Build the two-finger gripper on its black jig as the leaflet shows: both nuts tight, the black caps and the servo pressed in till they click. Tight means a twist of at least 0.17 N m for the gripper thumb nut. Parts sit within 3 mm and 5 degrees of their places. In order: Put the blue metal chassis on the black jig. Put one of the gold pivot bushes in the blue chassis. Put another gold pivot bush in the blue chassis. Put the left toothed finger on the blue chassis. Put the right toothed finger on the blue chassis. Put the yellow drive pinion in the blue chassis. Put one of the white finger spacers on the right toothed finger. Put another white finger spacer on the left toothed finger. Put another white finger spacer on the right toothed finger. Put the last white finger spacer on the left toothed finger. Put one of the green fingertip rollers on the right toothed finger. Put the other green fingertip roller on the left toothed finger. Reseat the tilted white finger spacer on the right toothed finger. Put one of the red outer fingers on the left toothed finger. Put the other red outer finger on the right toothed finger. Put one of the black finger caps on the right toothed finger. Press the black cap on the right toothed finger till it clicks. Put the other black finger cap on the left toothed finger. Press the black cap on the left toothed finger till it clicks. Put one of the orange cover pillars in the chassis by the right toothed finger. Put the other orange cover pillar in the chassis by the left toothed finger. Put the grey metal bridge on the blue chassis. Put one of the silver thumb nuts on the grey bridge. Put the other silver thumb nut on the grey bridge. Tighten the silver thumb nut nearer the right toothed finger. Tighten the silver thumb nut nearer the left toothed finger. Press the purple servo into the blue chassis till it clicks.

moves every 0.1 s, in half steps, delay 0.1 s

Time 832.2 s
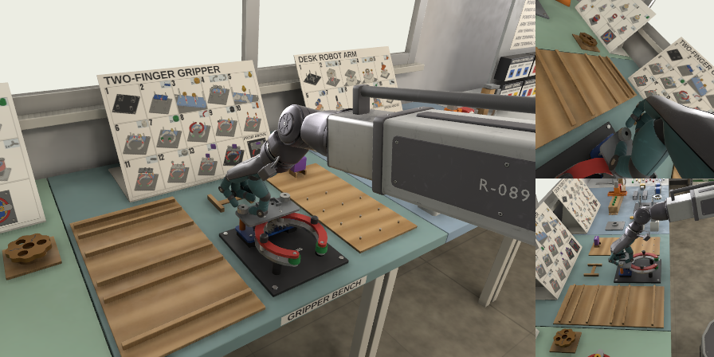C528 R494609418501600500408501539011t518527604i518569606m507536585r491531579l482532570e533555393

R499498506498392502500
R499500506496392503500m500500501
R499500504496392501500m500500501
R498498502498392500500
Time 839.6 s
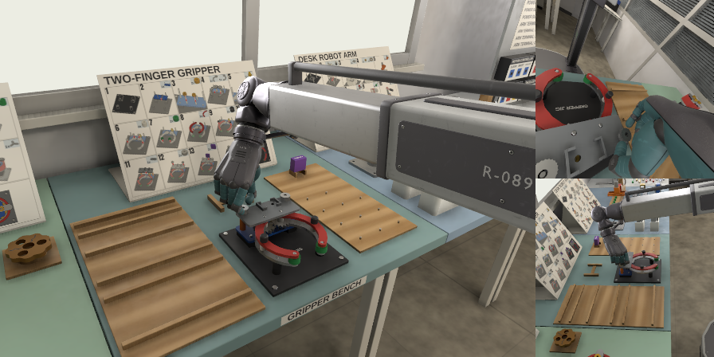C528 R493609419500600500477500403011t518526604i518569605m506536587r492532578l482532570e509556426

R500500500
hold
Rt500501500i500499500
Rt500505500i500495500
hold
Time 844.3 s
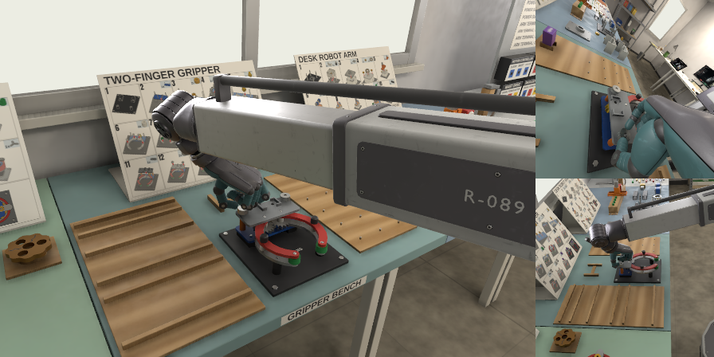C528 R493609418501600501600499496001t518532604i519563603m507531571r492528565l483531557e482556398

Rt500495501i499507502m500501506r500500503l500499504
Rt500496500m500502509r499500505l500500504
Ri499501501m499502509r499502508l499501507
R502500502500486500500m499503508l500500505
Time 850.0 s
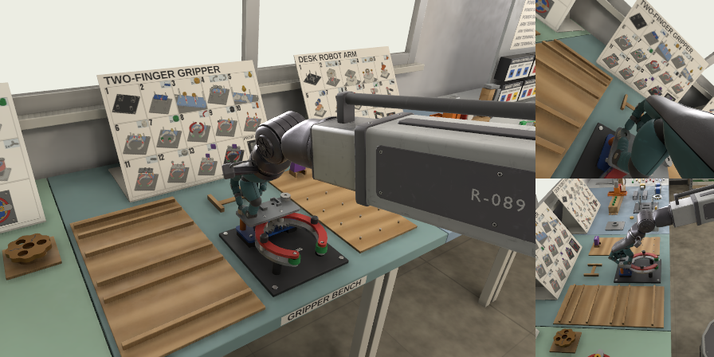C528 R494609418499600499476501597000t518533604i518563604m507533573r492529566l483531559e518554374

R498506500502606498500
R498504502500608498500
R498504502500608498500
R498504502500608498500
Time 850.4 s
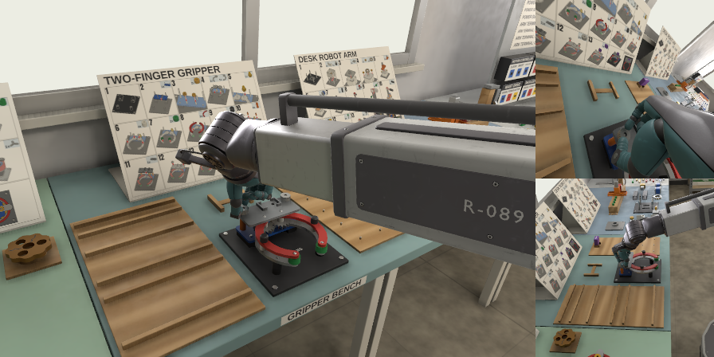C528 R493609418499600501554500584000t518533604i518563604m507533571r492529565l482531558e498555377

R498504502500608498500
R498504502498608500500
R498504502498604500500
R500504502498570498500t501510494i501493498r500500498l501500499
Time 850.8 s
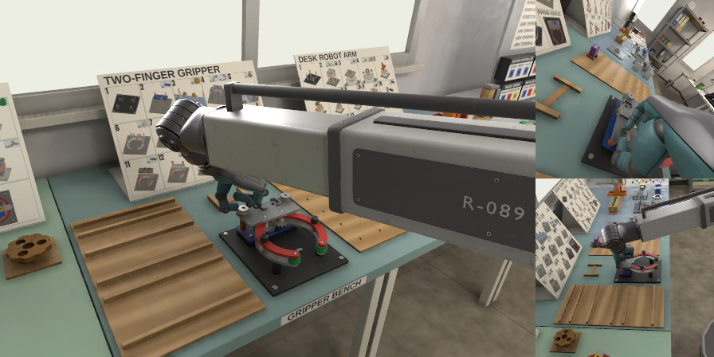C528 R493609418499600502598500518000t518533604i518563604m507533570r492529565l482531558e484556395

R500504502498526498500
R500504502498506500500
hold
Rt501509495i501494498
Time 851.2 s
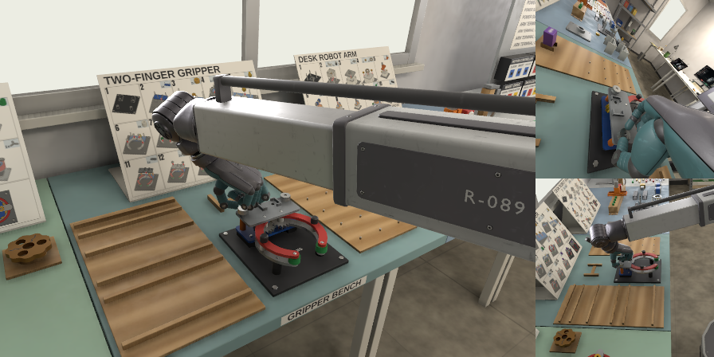C528 R493609418500600501600500496000t518533604i518563604m507533570r492529564l482531556e483556398

R500502502t500504498i500497499
R500500502500496500500t500499500i500501500r500500501l500500501
R500500500500462500500r500500501l500500501
R502500500498420500500i500501500r500500499l501500500
R504500499498398500500t500498500i500501500r500500499l500500499
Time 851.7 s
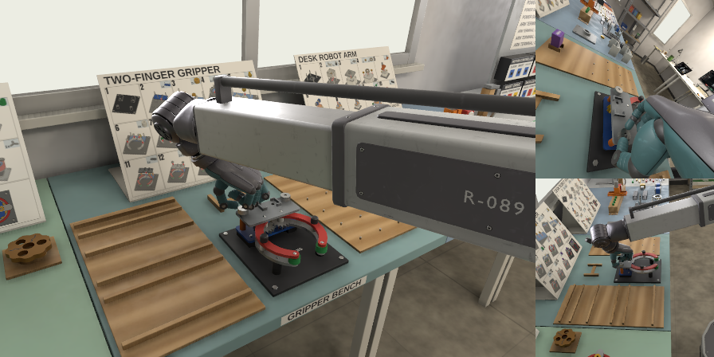C528 R493609418500600501599500517001t518532604i518564604m507533570r492529564l482531557e485556391

R502500500500392500500t500497500i499503501
R502498500502392502500t500495500i499504501m500500501r500500501l500500501
R504498499502392502500m500500504r500500503l501500504
R504500499500392502500m500501508r499501505l501500505
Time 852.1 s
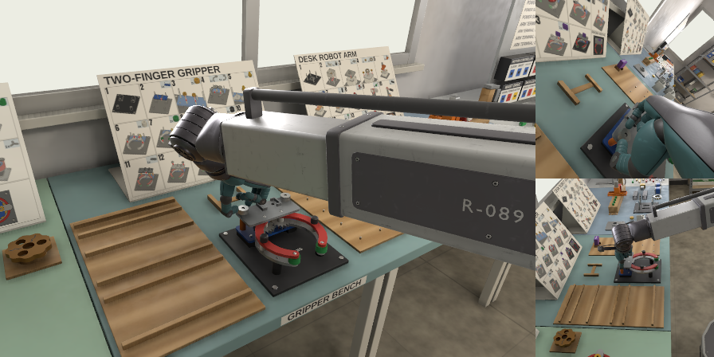C528 R493609418500600500555500583007t518528604i518567605m507533571r492529564l482531557e502555376

R504500499500392502500i500501500m499502509r499501506l500501508
R504498501502396502500m499503509l500501505
R504498501500398502500m499501503r500501503
R504500503501404504500m500501503r500501503l501500505
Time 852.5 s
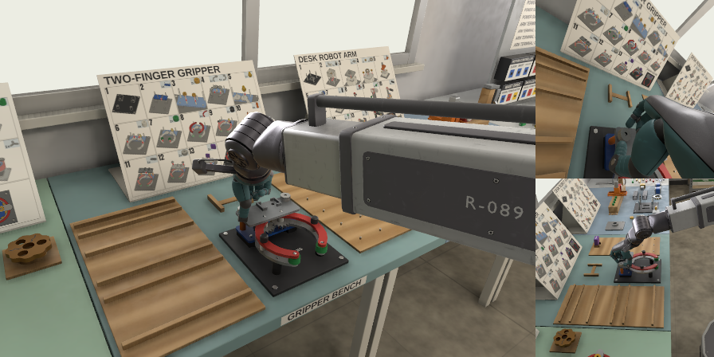C528 R494609417501600499478501598010t518527604i518569605m506535582r491530571l482531564e521554375

R503498506501408504500m500501503r500501503
R503498506500408502500r500501503l500500504
R503500506498404502500m500501503r500500502
R501500506499400504500r500500502l500501502
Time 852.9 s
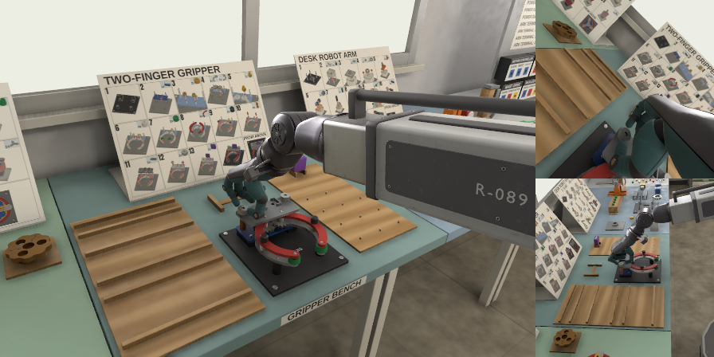C528 R494609418501600500419501559010t518527604i518569605m506536585r492531576l482531568e532555387

R499498506499394504500m500500502
R499498504498392502500l500501502
R499498504498392500500
R499498504498392500500
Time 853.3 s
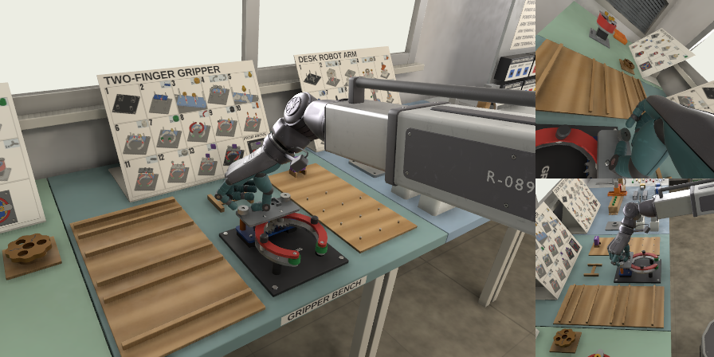C528 R494609418500600500401500483010t518527604i518569605m506536587r492531578l482532570e531555408

R499500504496392501500
R499500504496392501500
R498500502498392498500
R498500502498400498500
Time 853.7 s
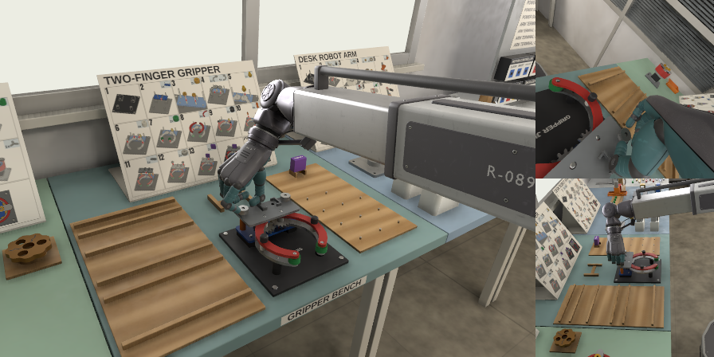C528 R494609419500600501446500416010t518527604i518569605m506536587r492531578l482532570e516556424

R498500502498442498500
R498500502498482498500
R500498500
hold
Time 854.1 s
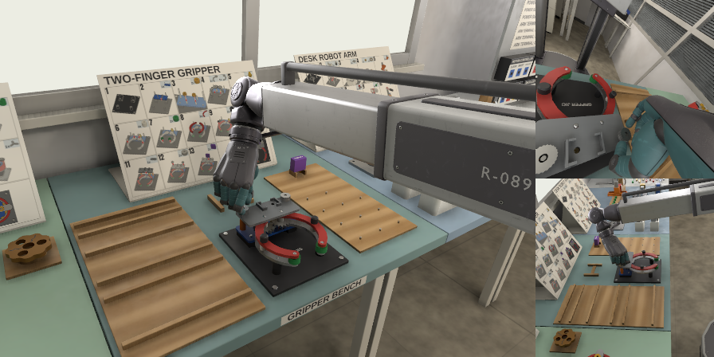C528 R493609419500600500479500402010t518527604i518569605m506536587r492531578l482532570e509556426

Rt500502500i500499500
Rt500505500i500496500
hold
Ri501496500
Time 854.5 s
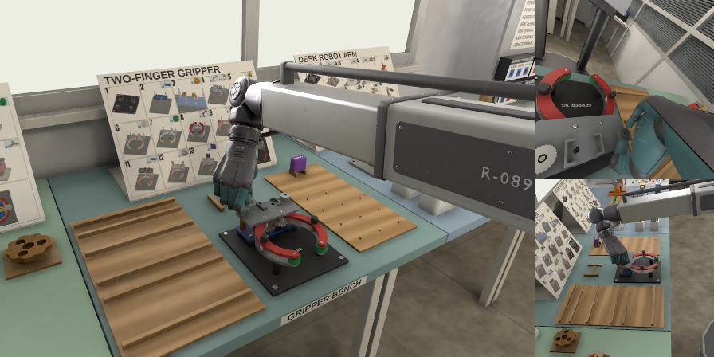C528 R493609419501600500479500402005t518531604i518566605m506536587r492531578l482532570e508556426

Rt500502500i500498500
Ri500501500
Rt500502500i500501500
Rt500500499i501496499
R502500502500510500500t500502498i501494498m500499497r500499497l501500498
R502502502500550500500m500498496r500499496l501500497
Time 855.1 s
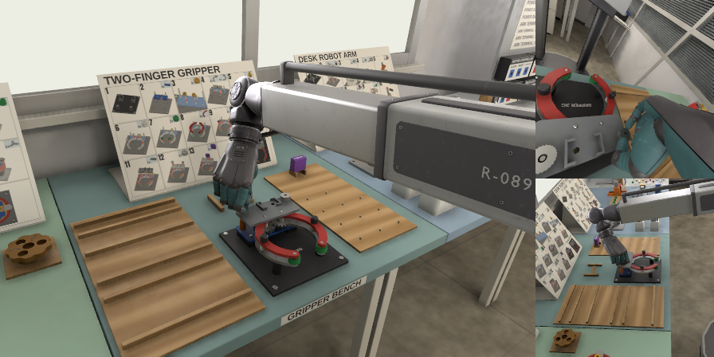C528 R493609419501600500478500402002t518533604i518564605m506536587r492531578l482532570e509556426

R504502499500588500500t500503498i500495498m500498496r500499496l501499497
R504502499500604502500m500499497r500499496l501500497
R502502502500608502500t501505498i501495498m500500497r500499496
R502502500500608500500t501505498i501494498m500500497l501500498
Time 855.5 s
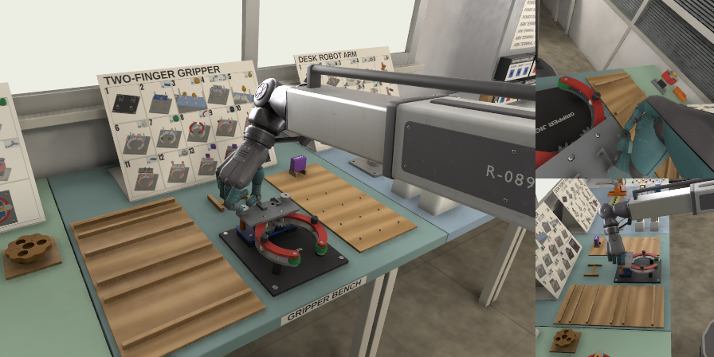C528 R493609418501600499423500436001t517533603i518563604m507534582r492530573l482531566e526556416

R504502499500608500500t501506497m500499497r500500497l501500498
R504502499500608502500t501507497i501492497m500499497r500500497
R502502500502608502500
R502502498502606500500t501508496i502491496m500500497r500500497l501500498
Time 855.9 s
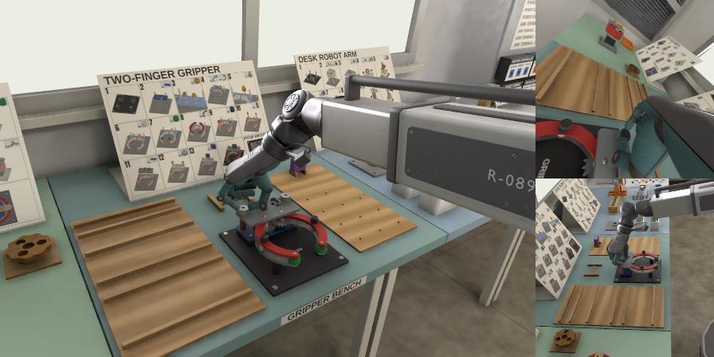C528 R494609418500600498401500513000t517533604i518563604m507533578r492530570l482531563e534555396

R502504498502602500500t501509495i502490495m500500497r500500496
R502504498502596500500t501510495i502489495l501500498
R502504498502592500500m500499498r499500497
R500504498502592500500
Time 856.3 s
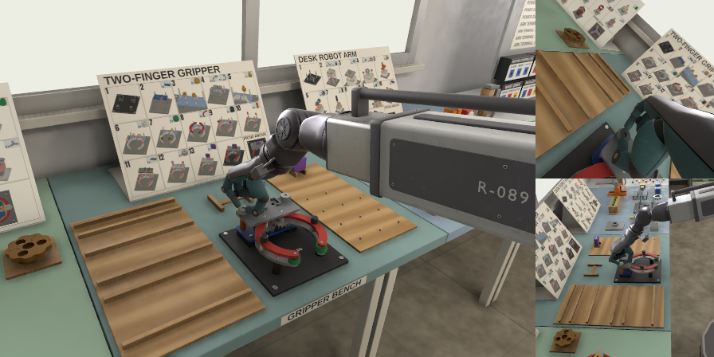C528 R494609418499600499438500578000t517533604i519563604m507533575r492530567l483531561e527554378

R500504498500596498500t501511494i501488494m500500497r499500497l501500499
R500504498500600498500t501512493i501487493m500500497r500500497l501500498
R500504500502604498500
R500504500502606498500
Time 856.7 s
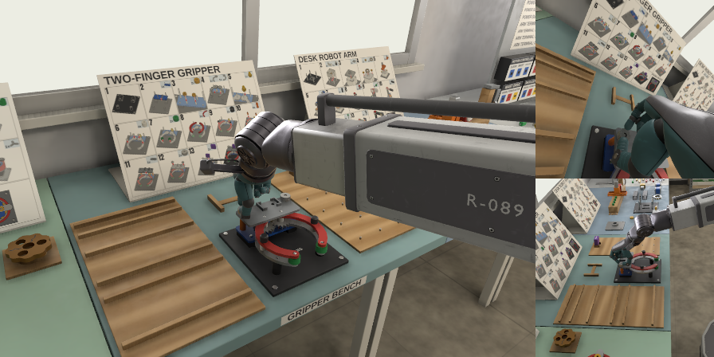C528 R493609418498600499507501600000t518533604i518563604m507533572r492529565l482531559e510555373

R500504500500608498500
R500504502500610498500m500500498r500500498l501500499
R498504502500608498500
R500502502498608498500
